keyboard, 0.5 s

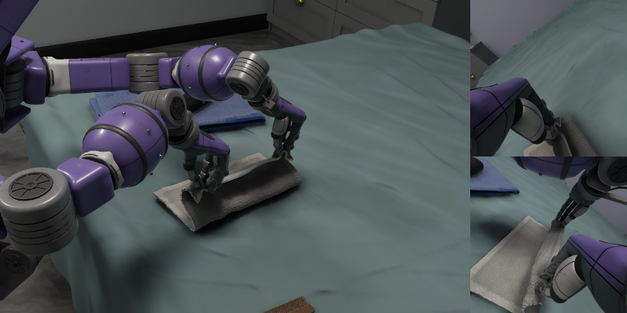R -31 672 962, -1 100 -1, 81 1 59, 1, tips 15 34 124, 21 50 125, 4 50 125, -12 47 122. L 142 671 1095, 0 100 0, -83 0 -56, 1, tips 14 -32 125, 21 -48 125, 4 -49 124, -13 -47 122. Camera 767, 3 54 84, 100 -5 0

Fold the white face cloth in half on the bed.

R> a34 f58 w45 q1 x1 middle 0 -1 0 L> a34 f58 w45 q3 x1
